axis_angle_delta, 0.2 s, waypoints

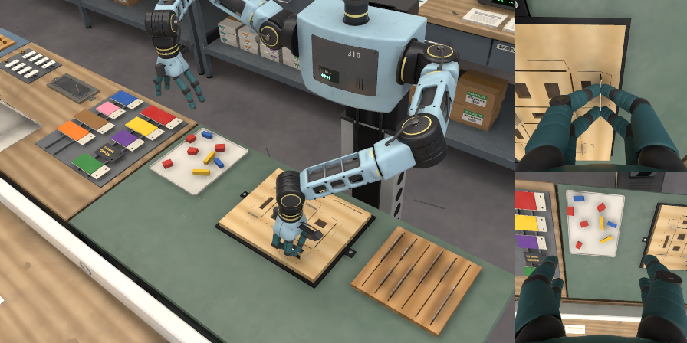R 379 -378 295, 0 0 -100, 0 100 0, 112, tips 19 -66 131, 19 66 131, -19 66 131, -19 -66 131. L 519 69 52, -1 -8 -100, 100 -8 0, 0, tips 18 5 130, 19 -6 131, -19 -6 130, -19 5 130. Base. Camera 1202 594 1124, -55 -48 -68, -58 81 -10

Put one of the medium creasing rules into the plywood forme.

right position: 0.0 0.0 0.0; rotation: -0.68 -0.73 -0.02 0.1
left position: -0.1 0.0 -0.4; gripper: 0.0; thumb: 0.0 -2.1 -1.2; index: 0.0 3.3 -2.4; middle: 0.0 3.0 -2.3; ring: 0.0 -3.1 -2.3
